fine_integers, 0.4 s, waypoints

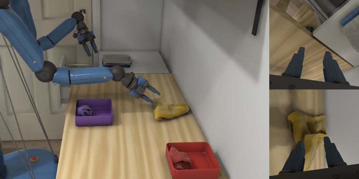R 752 -196 860, 82 2 -58, 57 11 81, 42. L 461 328 907, 37 -23 -90, 79 58 18, 42. Base. Camera 453 -1630 1590, 13 89 -43, 99 -12 3
75216,-19580,85967,15360,17292,8191,4186,46063,32759,90692,12658,23749,-331,4154,0,0,0

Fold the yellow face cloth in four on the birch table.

75351,-19708,86064,16330,16217,8605,4237,46049,32742,90676,12658,23749,-332,4154,-2,-5,-4
